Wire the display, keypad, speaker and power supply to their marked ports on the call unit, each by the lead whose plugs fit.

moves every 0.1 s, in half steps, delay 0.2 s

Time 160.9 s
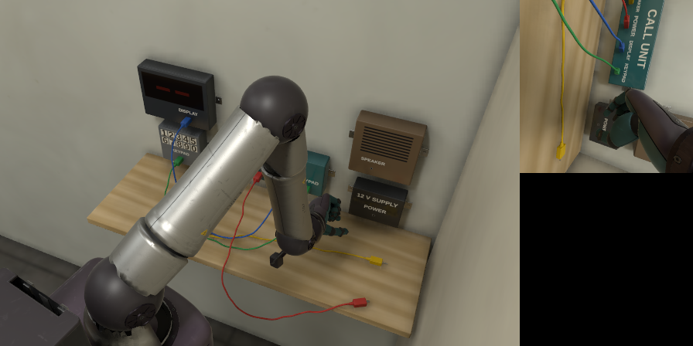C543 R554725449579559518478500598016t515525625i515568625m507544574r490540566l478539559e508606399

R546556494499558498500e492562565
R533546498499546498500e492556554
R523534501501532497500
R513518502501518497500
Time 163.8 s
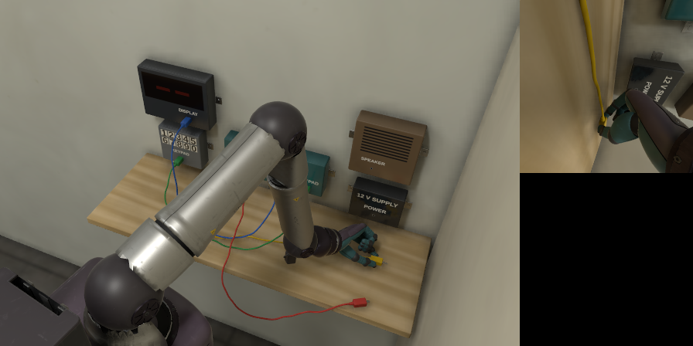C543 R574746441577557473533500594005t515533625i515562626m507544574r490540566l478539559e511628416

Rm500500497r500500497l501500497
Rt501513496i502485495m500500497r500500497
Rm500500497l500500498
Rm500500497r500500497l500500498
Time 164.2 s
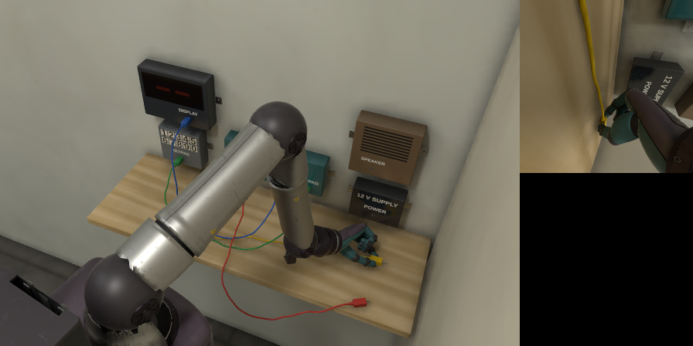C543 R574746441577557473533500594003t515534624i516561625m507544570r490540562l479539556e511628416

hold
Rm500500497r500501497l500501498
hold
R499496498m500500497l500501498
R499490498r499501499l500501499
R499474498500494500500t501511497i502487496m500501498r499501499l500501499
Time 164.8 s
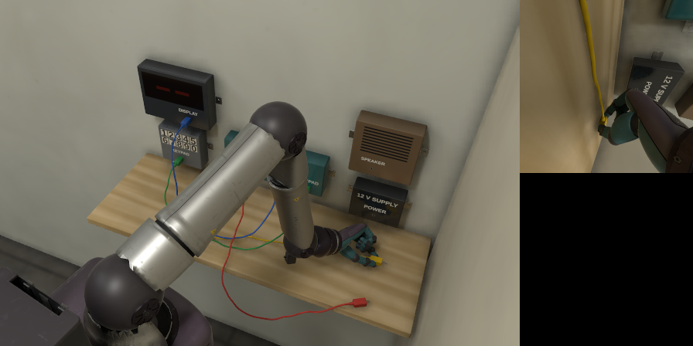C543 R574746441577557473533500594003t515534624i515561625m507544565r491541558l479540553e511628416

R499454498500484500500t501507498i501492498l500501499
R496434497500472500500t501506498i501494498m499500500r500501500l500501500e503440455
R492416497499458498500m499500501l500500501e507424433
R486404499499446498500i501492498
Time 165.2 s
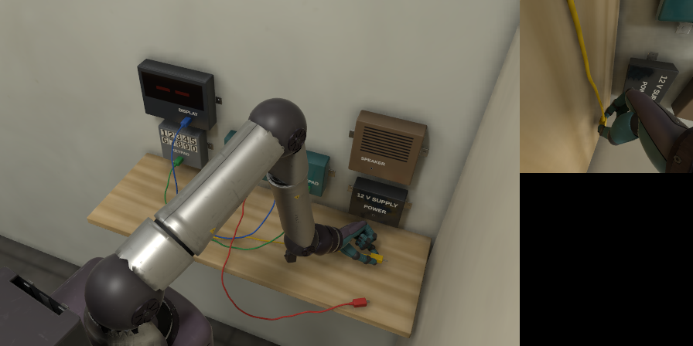C543 R574743442578557475530501595004t515533624i515561625m507545563r490542557l478541551e510625414

R479394502497434499500t501509498i502491498
R475390504497428499500t501510497i502490497
R473388505497426499500t501511497i502488496m500500499r500501499l500500499
R473390505496426497500t501513496i501487495
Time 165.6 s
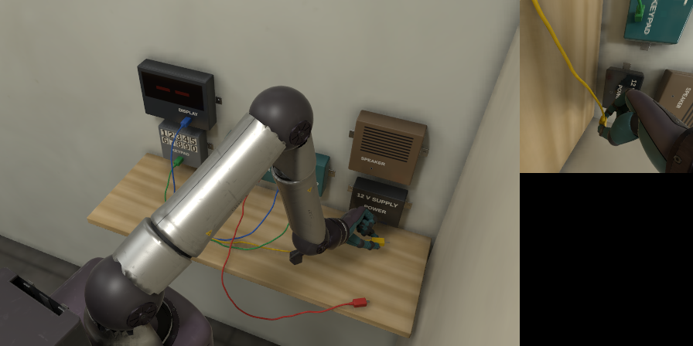C543 R572728443583556498502501600005t515533624i516561626m506545564r490542557l478541552e511611401

R473390505496426497500t502514495i502486495
R474390507496426497500
R477390508496426497500
R481400512495426498500t501514496
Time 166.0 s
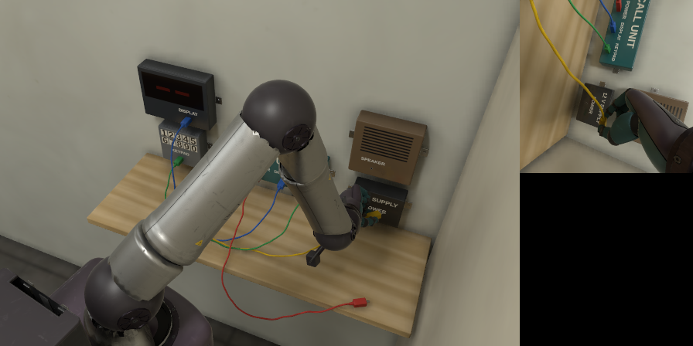C543 R567709446577555532460503592004t515533624i516560625m506545563r490543556l478541551e509597383

R488416520496428500500
R498440526496434500500
R506466533496442500500
R511486533496454500500
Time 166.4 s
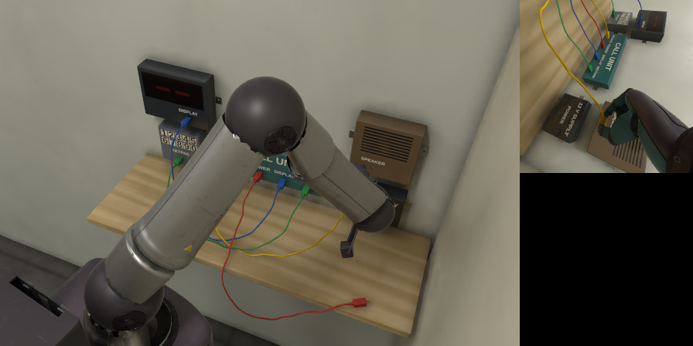C543 R564692449558555560426506567004t515534624i517560625m506545563r490543556l478541551e505591375

R510498528497466499500t502512496i501488496
R508502519500480500500t501507498i500493498
R505500509500490500500t501506498i500494498m500500501
R502500504r500499501l501500501
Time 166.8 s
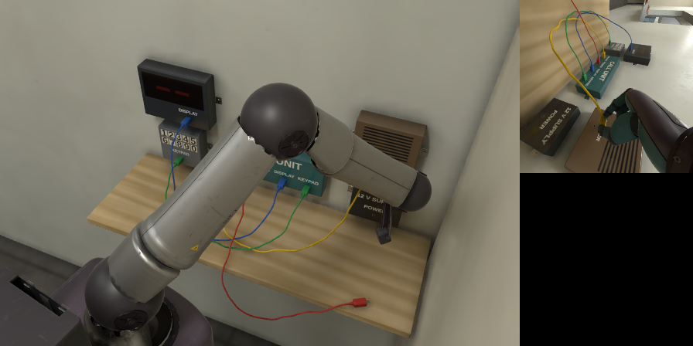C543 R564688455539557573410508542004t515534624i516560625m506545563r490543556l478541551e510596379

R500498500500498500500m500500502
R498498501
hold
hold
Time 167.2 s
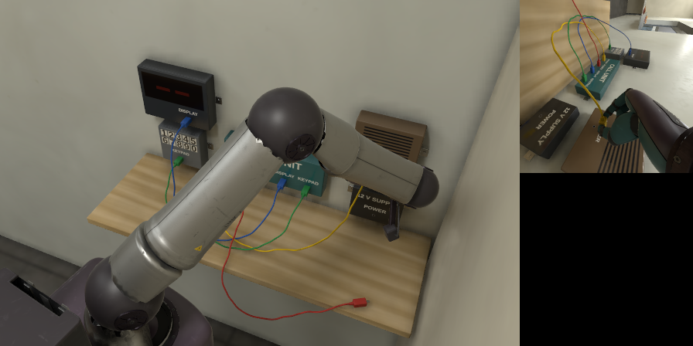C543 R565688457535557574408508538005t515533624i515561625m506545564r490542557l478541552e511598380

hold
hold
R500510500498500501500
R501520502496500502500
R503528505495498503500
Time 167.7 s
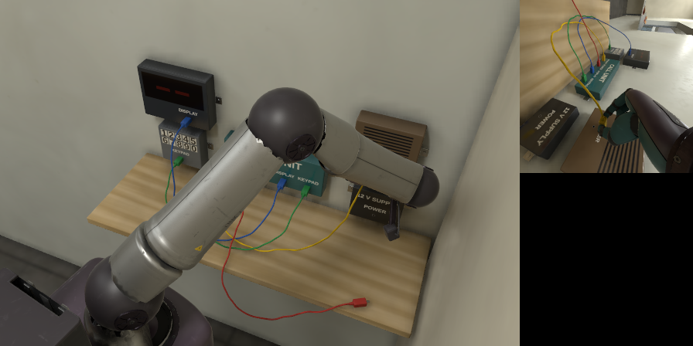C543 R565688457535557575408507538005t515533624i515561625m506545565r490542557l478541552e511599380

R504528507494498501500
R501522506
R500516504
R500506504498500501500
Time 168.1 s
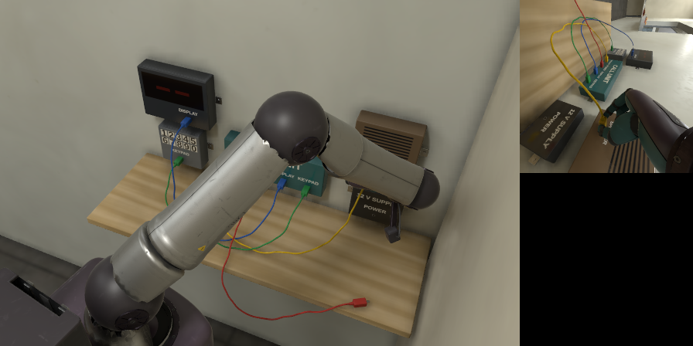C543 R566692458534559573407507537005t515533624i515561625m506545565r490542557l478541552e513601382

R501500506
R501498506
R502498508
R501500506
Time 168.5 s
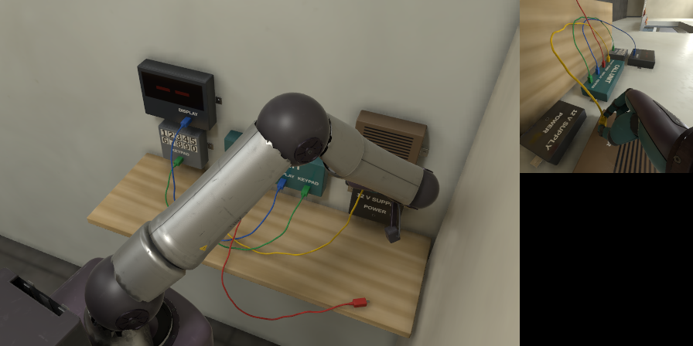C543 R566694459533560572407507536005t515533624i515561625m506545565r490542557l478541552e514603383

R501500506
hold
hold
hold
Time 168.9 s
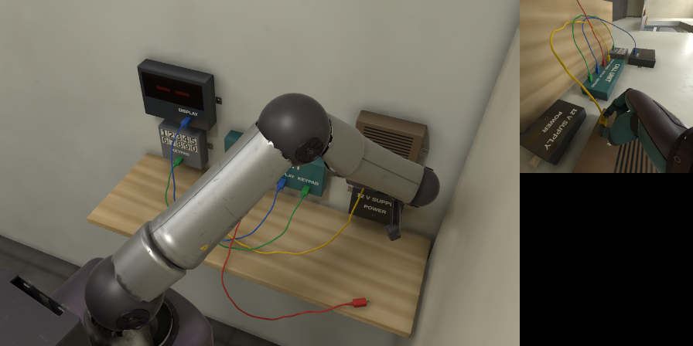C543 R566695460533561572407507536005t515533624i515561625m506545565r490542557l478541552e515603384

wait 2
R501498502t501510497i502489497r500500501l500500501
R502496504t501516495i503483494
R502496508t501518494i503481493m500500499r500500499l500500499
R503498510t502521492i503478491
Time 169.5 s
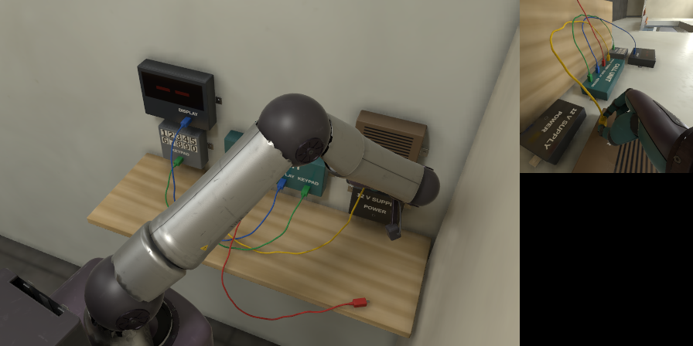C543 R567694460533560572407507536004t516534624i516561625m506545565r490542558l478541552e515603384

R504498512t502524490i504475489r499501498
R505498513t503528488i506472487m500500499
R504498512t503530486i506469484
R504496512t504533484i506466482
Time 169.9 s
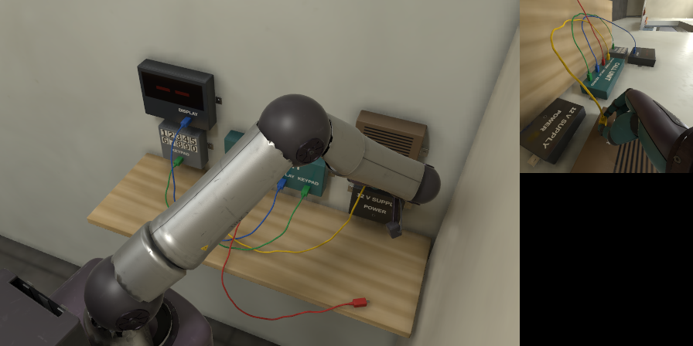C543 R567694462533561572407507536003t516535623i516560625m506545564r490543556l478541551e515604385

R506498515
R507498517
R508498519t503532484
R509498520
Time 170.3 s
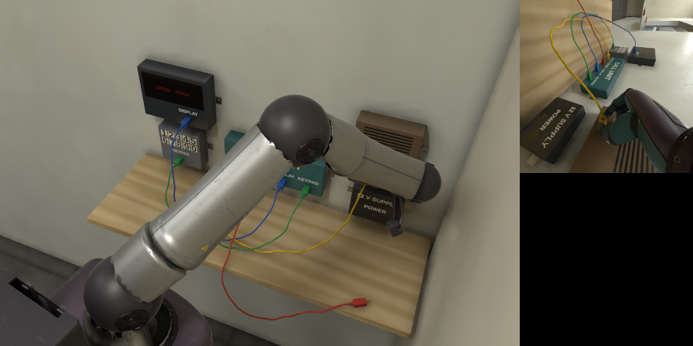C543 R568694462533561572407507536002t517535623i516560625m506545563r489543556l478541551e515605386

hold
hold
hold
R504498507
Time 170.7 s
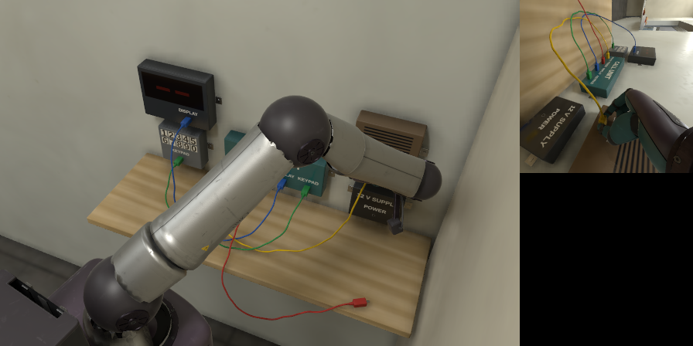C543 R568694463533561572407507536002t517535623i516560625m506545563r489543556l478541551e515605386

R501498502t501532485
R501498497
R501500497t500525490i505473488
R501498497t500509497i501490497
Rt501499500i500501500
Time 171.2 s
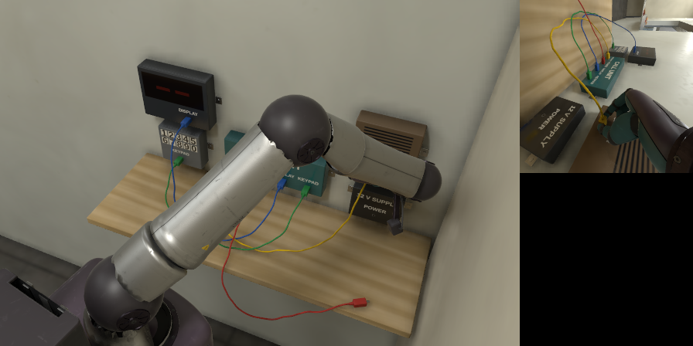C543 R568694463533561572407507536002t517535624i516560625m506545563r489543556l478541551e515605386

Rt501498500i500503500
R500498500t501496500i500504500
Rt499492500i500506500m500498503r500500503l500499503
Ri500506500m500499507r501498506
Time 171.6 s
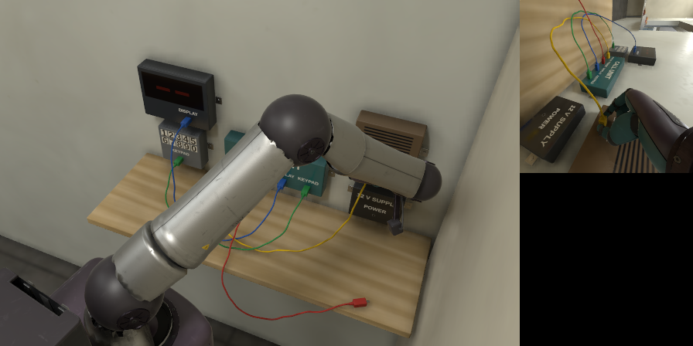C543 R568694463533560572407507536006t517533624i515564626m506545563r489543556l478541551e515605386

Rt498495501i499503500m500501506r500499504l501498504
Rm500500503r500497504l501499504
Ri500499500m500500502r500498504l501499504
Rm500500502l500500504
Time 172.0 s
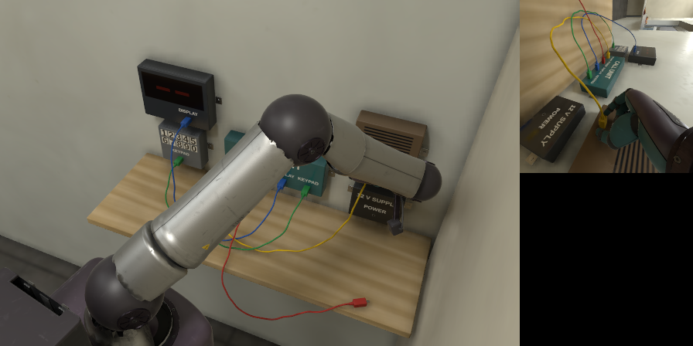C543 R568694463533560572407507536017t516525624i515569626m506544569r490542561l478539555e515605386

Rm500500502l500500502
Rm500500502r500501501
Rm500500502r500501501
Rm500500502
R498498496m500500502
R496494493
R490486481500502500500
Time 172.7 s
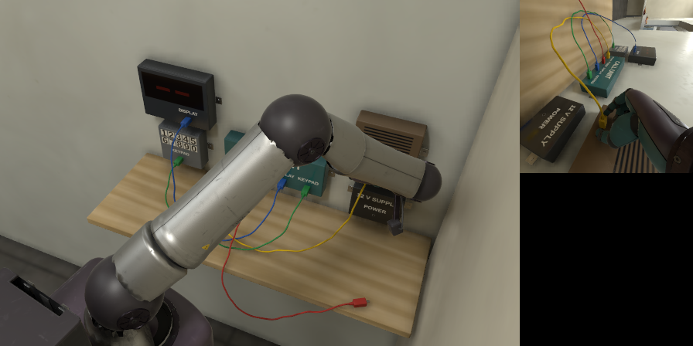C543 R568694463533560572407507536016t515525625i515569626m506543573r490540566l478539559e515605386

R481478465502508499500
R471470441502516499500
R458470416503526501500e450432443
R448476394503536501500
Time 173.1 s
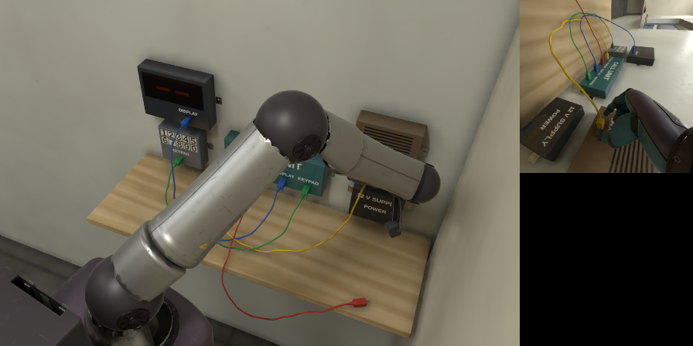C543 R567692460535560572408507539016t515525625i515569626m506543574r490540566l478539559e514602384

R440492378503544501500
R437516373504550500500
R440546378505552502500
R446576388504554503500
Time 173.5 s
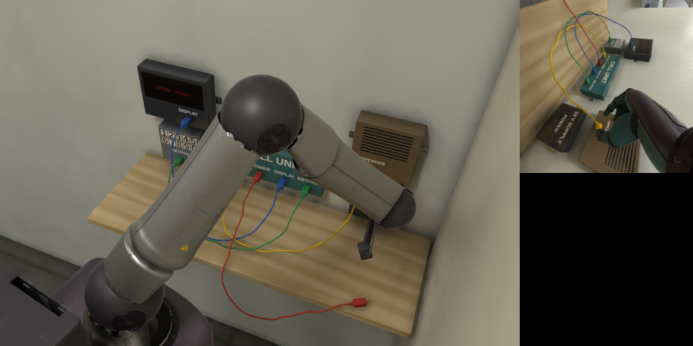C543 R559689441550559564419506558016t515525625i515569626m506543574r490540566l478539559e504590374

R455604402504554503500
R460622412503554501500
R465634421503554501500
R476634433503554501500
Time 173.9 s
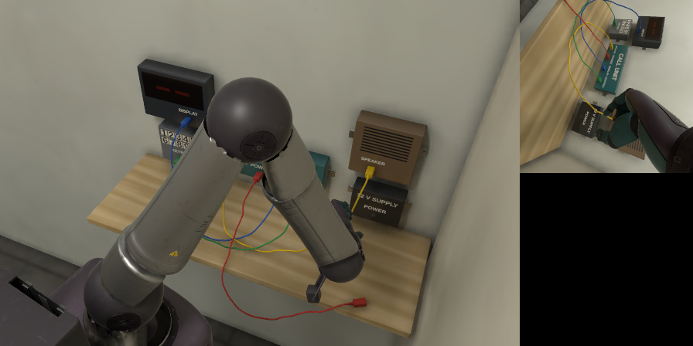C543 R551702422567558547441503580016t515525625i515569626m506543574r490540566l478539559e500587367

R490628447503550501500
R505616461502546499500
R516598478502538499500
R520576491500530500500
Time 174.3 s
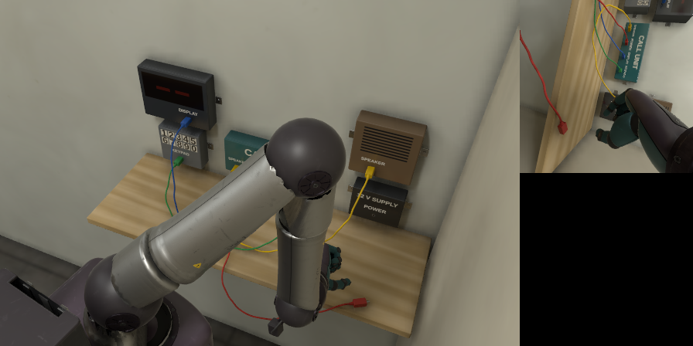C543 R548724411577558526468500595016t515525625i515569626m506543574r490540566l478539559e518601368

R520552499500522500500
R514530501
R507514501
hold
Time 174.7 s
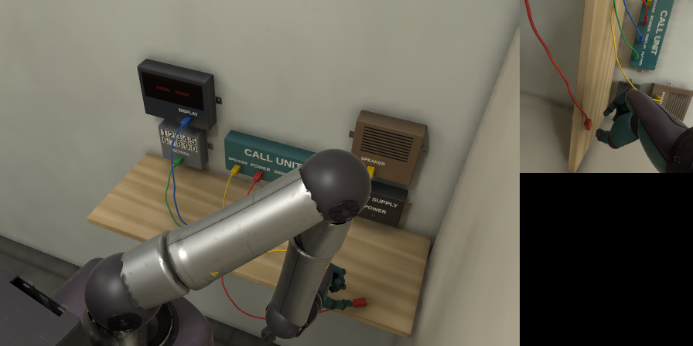C543 R552737409581558513484500599016t515525625i515569626m506543574r490540566l478539559e528617371

hold
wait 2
R504502500
R512508501
R522518504
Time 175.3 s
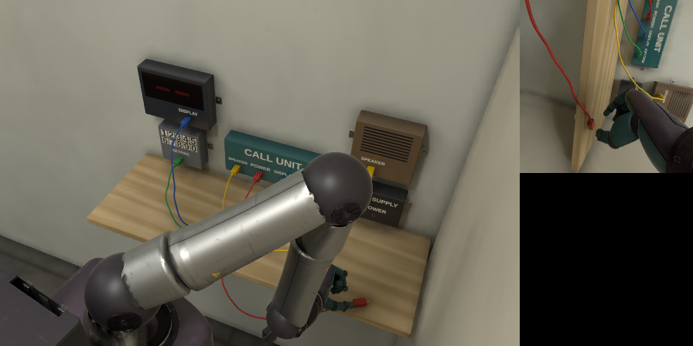C543 R552738409581557512486500599016t515525625i515569626m506543574r490540566l478539559e529619372

R530526505
R530528505
R523530501t500502500i500498500e515532494
R514524501t500507499i500494499
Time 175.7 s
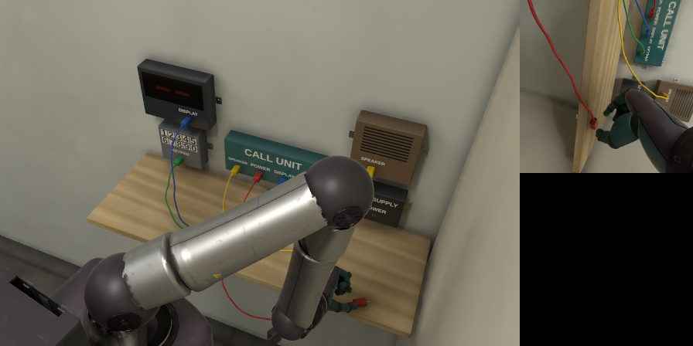C543 R556741410581557512486500599016t515525625i515569626m506543574r490540566l478539559e530621373

R509518500t500501500i500498500
hold
Rt500498500
hold
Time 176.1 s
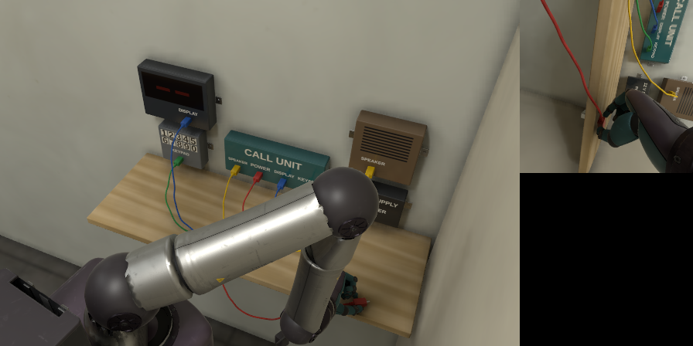C543 R559746410581558512485500599010t515529624i515565625m506543574r490540566l478539559e532626372

Rt500505500i500495500
hold
Rt500505500i500494500
Rt500505500i500494500
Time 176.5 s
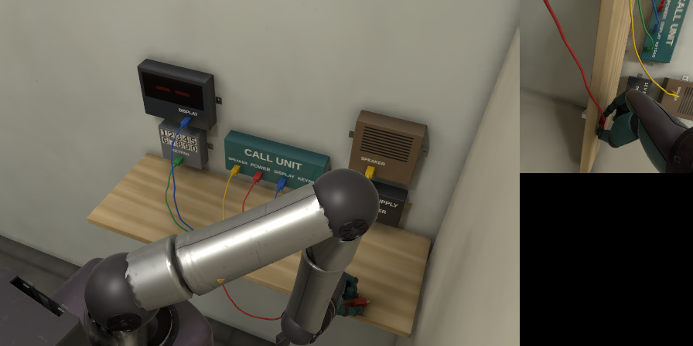C543 R560746410581557512485500599012t515528624i515566626m506543574r490540566l478539559e533626372

Rt500503500i501494500
Rt501504498i501495498
Rt501509497i502491496m500500498r500500498l501500498
Rt501514496i502487495m500500497r500500497
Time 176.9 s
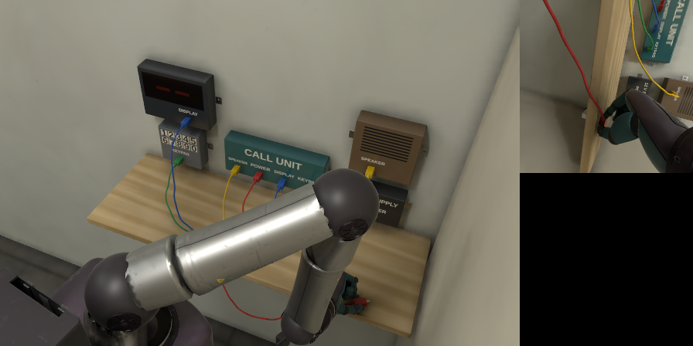C543 R560746410581557512485500599005t515532625i515561627m506543574r490540566l478539559e533626372

Rt501513496i502488496m500500497l501501497
Rt501513496m500500497r500500497
Rt501508498i501492498m500500497r500500497l501500498
Rt501506498i501494498m500500497l500500498
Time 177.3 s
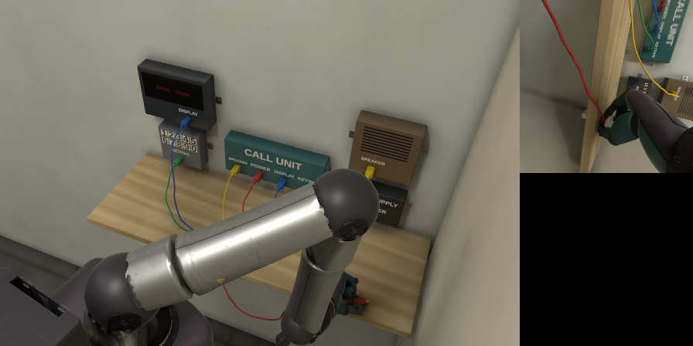C543 R560746410581557512485500599004t515533624i516560625m507544571r490540563l479540556e533626372

Rm500500497r500500497l500500498
Rm500500497r500501498l500501498
hold
R497496499
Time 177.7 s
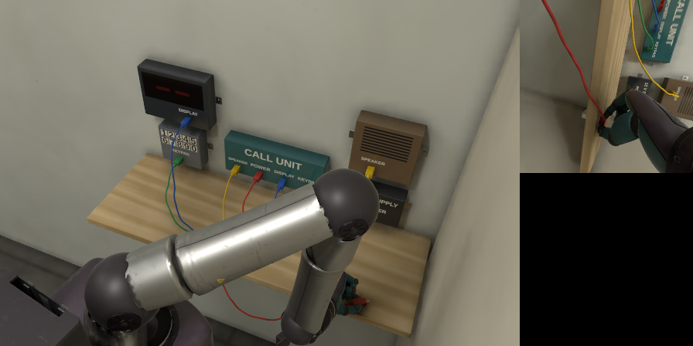C543 R560746410581557512485500599005t515532624i516560625m507544567r490540560l479540554e533626372

R497488499m500501499r499501499
R498472501499494498500
R500450504498486496500
R504426516495472496500
R508406532493458495500
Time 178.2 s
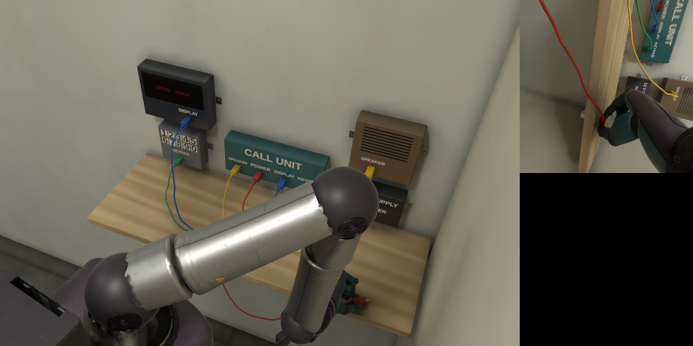C543 R559745410581557512485500599005t515532624i516560625m507545565r490541558l479541553e532625372

R513396554489446492500
R518400577485436490500t501508498i501492498r500501499
R522420597485432490500t501509497i501491497m500500499l500501499
R528446612485430490500t501511497i501489497m500500498r500501498
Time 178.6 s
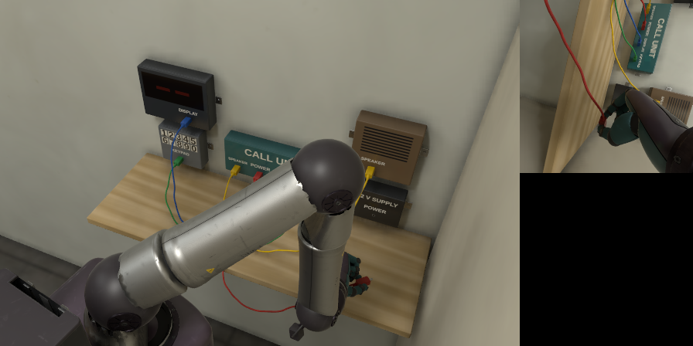C543 R561730416579555527464504593005t515532624i516560625m507545565r490542558l479541553e524610371

R530478617485432490500t501512497i501488496l500501499
R532504616485434490500t501513496i502487495l500500499
R531522606486440491500t501512497i502488496r500501499
R529528589489450492500t501510497i502489497
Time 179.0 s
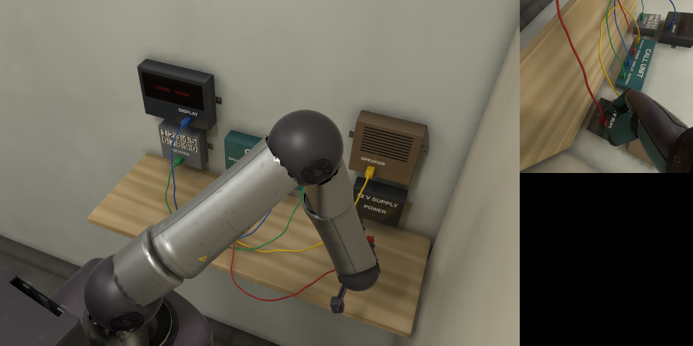C543 R565720435566554552431515571005t515533624i516560625m507545563r490542557l478542552e518604377

R523526565493462495500t501509497i502491497
R515518542495476496500t500506498i501493498
R509510522496486497500m500500501r500499501l501500501
R504502512
